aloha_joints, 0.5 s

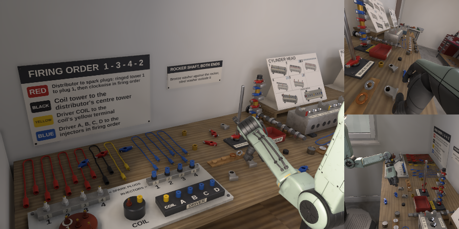R joints -1 1 106 -38 -89 94, 556 -120 850, 34 -1 -94, -2 -100 0, 21, tips 22 28 129, 22 85 130, 8 53 89, -13 49 79. Torso joints 688. Base. Camera -269 559 1501, 86 -31 -41, -33 -94 2
[-0.016, 0.015, 1.848, -0.663, -1.547, 1.636, 0.18, 0.022, 0.028, 0.129, 0.022, 0.085, 0.130, 0.008, 0.053, 0.089, -0.013, 0.049, 0.079, 0.688, 0.000, 0.000, 0.000]

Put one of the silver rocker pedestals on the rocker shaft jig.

[-0.015, 0.076, 1.673, -0.666, -1.465, 1.718, 0.16, 0.022, 0.031, 0.129, 0.023, 0.081, 0.130, 0.008, 0.053, 0.089, -0.013, 0.049, 0.079, 0.688, 0.000, 0.000, 0.000]
